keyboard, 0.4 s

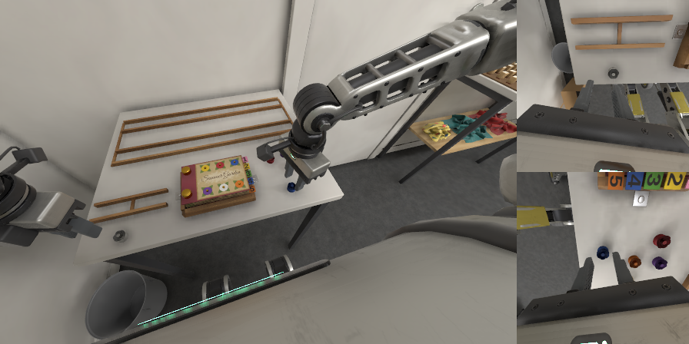R 92 377 240, 0 100 0, -49 0 87, 35. L -345 342 98, 0 100 0, 100 0 1, 34. Base. Head -17 55. Camera 1206, 0 82 57, 100 0 0

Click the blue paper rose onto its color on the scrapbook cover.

R> f30 w1
